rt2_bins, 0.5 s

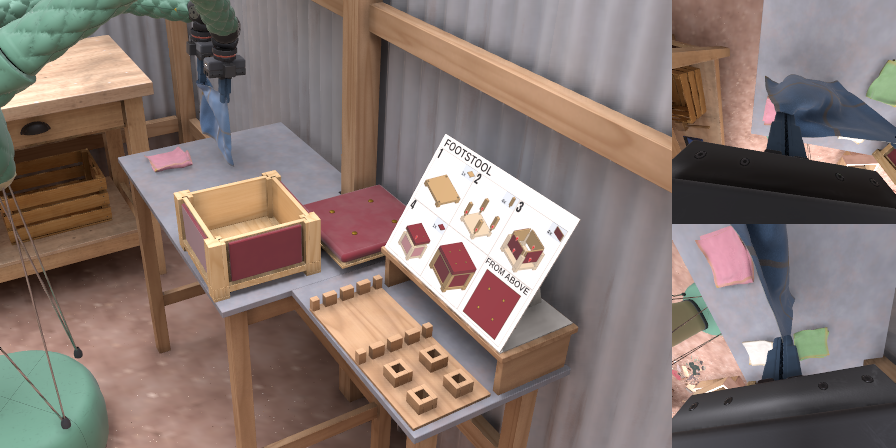R 776 8 247, -8 0 -100, 100 -1 -8, 2. L 775 187 249, -10 0 -99, -1 -100 0, 2. Base. Camera 43 -1941 1103, 42 74 -53, 87 -49 1

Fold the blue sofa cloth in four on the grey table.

0 159 127 108 128 146 129 255 156 130 111 128 158 129 253 128 128 128
